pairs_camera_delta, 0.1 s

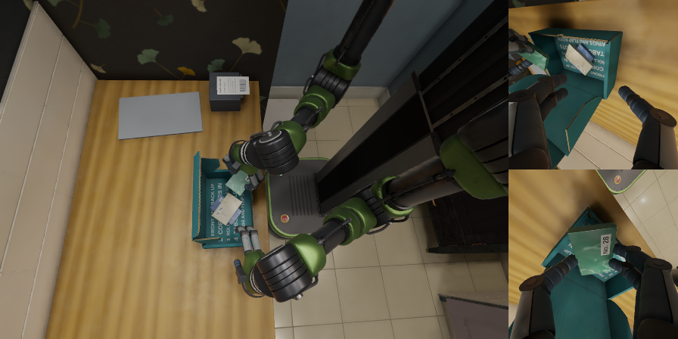R -38 22 726, -13 44 89, 80 57 -17, 46, tips 0 -31 145, 12 35 147, -12 30 146. L -37 202 645, -35 -19 92, -14 98 15, 75, tips 0 47 145, 12 -45 146, -12 -45 146. Base. Camera 1675, 7 -33 -94

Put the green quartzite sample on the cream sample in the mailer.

R: position x=-31 y=+58 z=-4 rotation rx=-0.8 ry=-1.1 rz=-1.8 grip=-15 thumb thumb_x=+0 thumb_y=+18 thumb_z=-4 index index_x=+0 index_y=-20 index_z=-5 middle middle_x=+0 middle_y=-11 middle_z=-2 | L: position x=+0 y=+0 z=+0 grip=+1 thumb thumb_x=+0 thumb_y=+0 thumb_z=+0 index index_x=+0 index_y=+0 index_z=+0 middle middle_x=+0 middle_y=+0 middle_z=+0 | base forward=+0 left=+0 turn_left=+0.0
